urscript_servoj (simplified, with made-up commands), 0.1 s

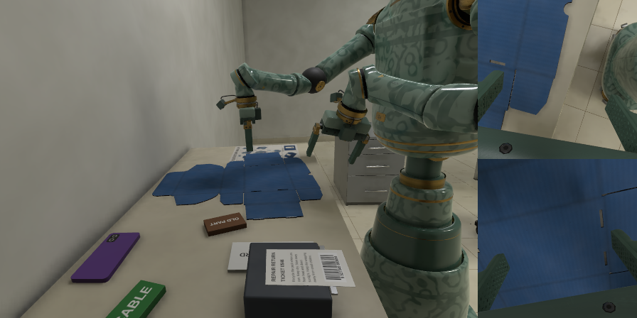R joints 58 -6 -38 54 73 -127 79, 554 -41 111, -1 1 -100, 1 -100 -1, 110. L joints 34 49 -60 135 69 -92 7, 331 124 104, 24 -33 -91, -97 -1 -25, 110. Torso joints 394. Base. Camera 549 874 349, 5 -95 -30, -100 -2 -7
right: servoj([1.0127, -0.0974, -0.6617, 0.9434, 1.2675, -2.2117, 1.3737])
right: rq_move(0)
left: servoj([0.5876, 0.8485, -1.0558, 2.3488, 1.2078, -1.5984, 0.1253])
left: rq_move(0)
set_torso([0.394])
set_base([0.000, 0.000, 0.0000])

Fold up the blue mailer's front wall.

right: servoj([1.0002, -0.1023, -0.6250, 1.0001, 1.2745, -2.2844, 1.4183])
left: servoj([0.6207, 0.8623, -1.0733, 2.3754, 1.2134, -1.6041, 0.1533])
set_torso([0.372])
set_base([0.000, 0.000, -0.0004])
